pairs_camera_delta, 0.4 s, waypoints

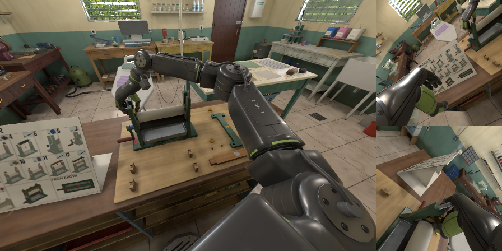R -248 -66 552, -4 64 77, -96 19 -21, 22, tips 15 29 124, 21 66 125, 4 67 124, -13 62 122, -28 64 109. L -456 127 135, 0 74 67, 31 64 -71, 44, tips 15 -18 124, 21 -76 126, 4 -77 125, -13 -77 122, -28 -79 109. Base. Head -33 42. Camera 528, 0 -74 -67

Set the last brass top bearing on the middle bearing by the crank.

R: position x=+0 y=+1 z=+0 rotation rx=+0.0 ry=+0.0 rz=+0.1 grip=+9 thumb thumb_x=+0 thumb_y=-5 thumb_z=+0 index index_x=+0 index_y=+4 index_z=+0 middle middle_x=+0 middle_y=+4 middle_z=+0 ring ring_x=+0 ring_y=+6 ring_z=+0 little little_x=+0 little_y=+6 little_z=+0 | L: position x=+0 y=+0 z=+0 thumb thumb_x=+0 thumb_y=+0 thumb_z=+0 ring ring_x=+0 ring_y=+0 ring_z=+0 little little_x=+0 little_y=+0 little_z=+0 | base forward=+0 left=+0 turn_left=+0.0
